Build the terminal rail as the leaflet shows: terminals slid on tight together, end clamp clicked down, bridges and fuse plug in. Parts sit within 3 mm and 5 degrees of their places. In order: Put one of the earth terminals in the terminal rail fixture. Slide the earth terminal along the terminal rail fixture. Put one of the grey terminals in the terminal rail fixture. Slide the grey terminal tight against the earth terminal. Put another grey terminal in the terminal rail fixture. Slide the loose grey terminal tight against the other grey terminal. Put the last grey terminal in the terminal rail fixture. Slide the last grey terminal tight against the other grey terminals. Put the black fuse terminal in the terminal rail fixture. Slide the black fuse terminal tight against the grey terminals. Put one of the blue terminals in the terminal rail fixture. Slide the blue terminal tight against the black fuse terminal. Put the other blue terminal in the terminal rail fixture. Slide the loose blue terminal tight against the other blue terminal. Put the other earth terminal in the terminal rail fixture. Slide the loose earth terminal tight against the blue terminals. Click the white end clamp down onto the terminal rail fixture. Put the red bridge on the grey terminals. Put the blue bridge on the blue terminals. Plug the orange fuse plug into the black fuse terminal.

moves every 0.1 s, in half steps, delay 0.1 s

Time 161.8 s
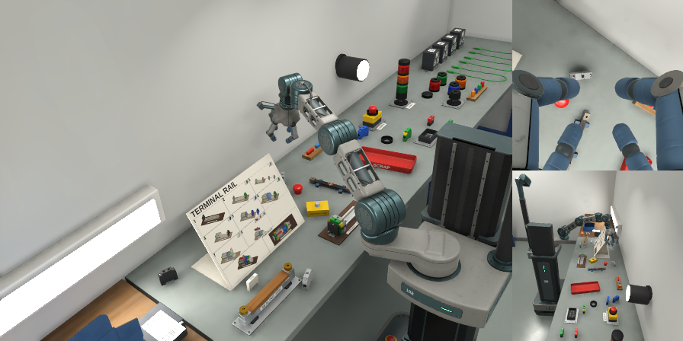C534 R502730659482591537580491560059t500461658i539500658m500538657r462500658e544693573

R511424494512500505500
R508458498
R504484498
hold
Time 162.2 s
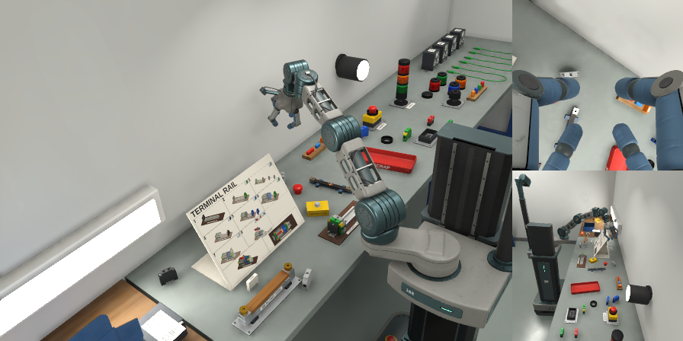C534 R504719658480589542580490559059t500461658i539500658m500538657r462500658e546690571

hold
hold
hold
B501500496
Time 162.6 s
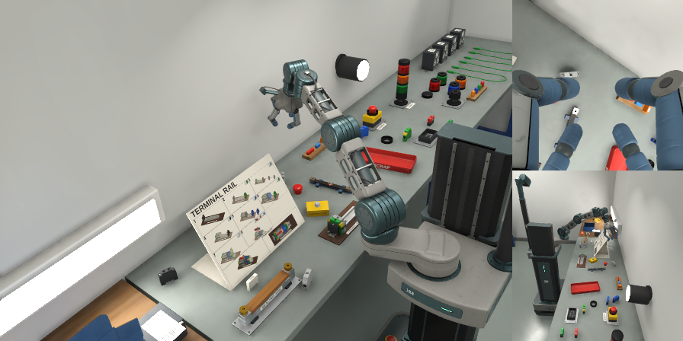C534 R504719658480589542580490559059t500461658i539500658m500538657r462500658e546690571

B502500484
B503500467
R504500503 B505500451
B507500441
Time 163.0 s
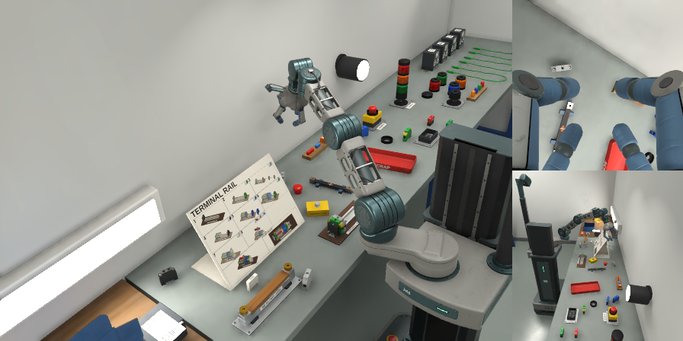C534 R515719667484589543585490552059t500461658i539500658m500538657r462500658e549690576

B507500435
R500498500 B507500434
R503500501500502500500 B507500437
R500500500 B507500444
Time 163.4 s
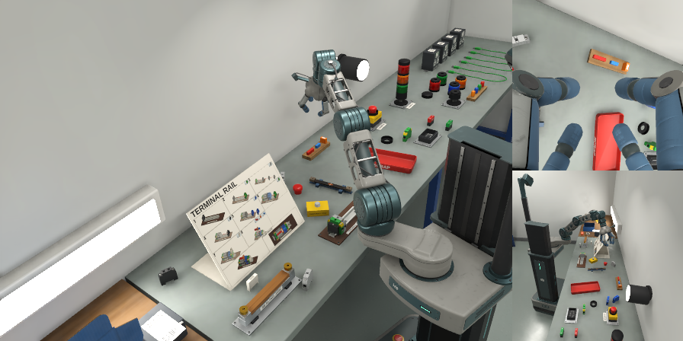C534 R544719682493589546594490533059t500461658i539500658m500538657r462500658e558690587

B505500456
R497500499 B503500471
hold
R496500497500498500500 B506500502
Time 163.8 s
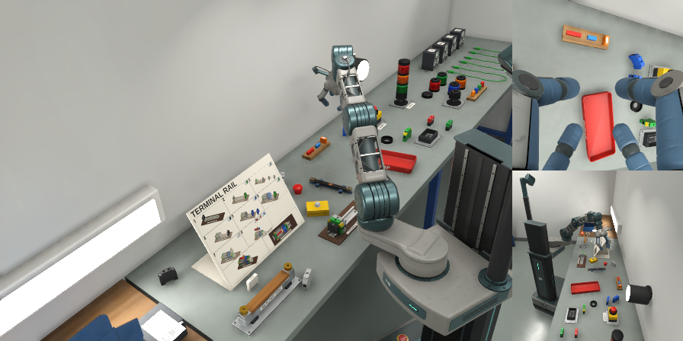C534 R558719688498589546597490524059t500461658i539500658m500538657r462500658e563690592

R496500497 B517500510
B529500516
B540501521
B549501525
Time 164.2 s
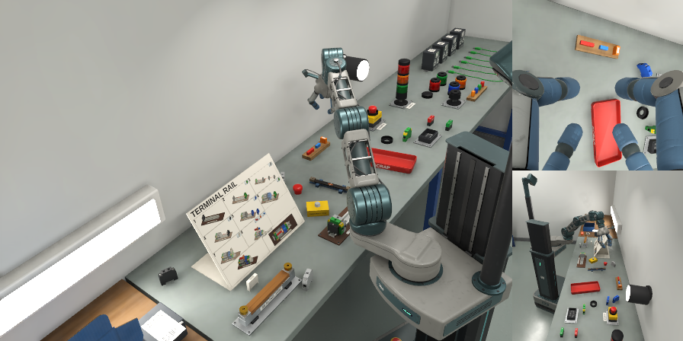C534 R539719679495589546595490529059t500461658i539500658m500538657r462500658e550690583

R496500497 B556501526
B561501529
B562502531
B561502531
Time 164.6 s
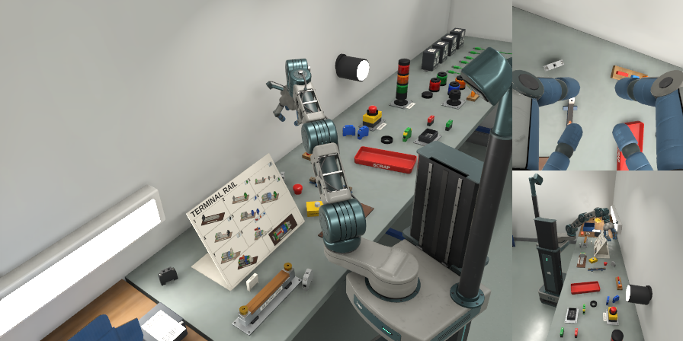C534 R502719658491589545592490538059t500461658i539500658m500538657r462500658e522690564

B557501527
R504498500 B551501523
B542501521
B532501516
